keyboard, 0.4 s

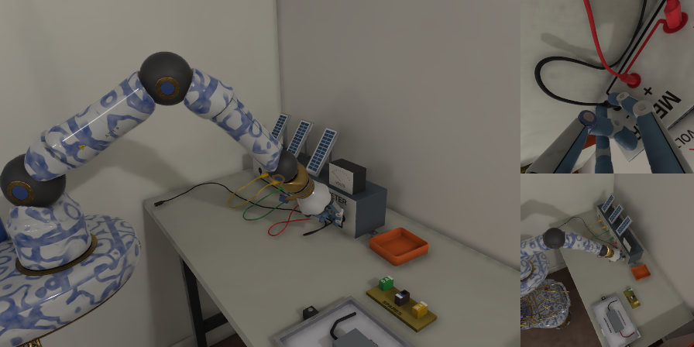R 162 529 889, 53 78 32, 68 -62 39, 19, tips 0 28 100, 12 3 148, -11 -4 145. Base. Camera 579, -3 40 92, 100 7 0

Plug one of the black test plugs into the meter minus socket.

> a15 f4 s11 x4 thumb 0 0 -1 index -11 -9 -5 middle 13 0 -3
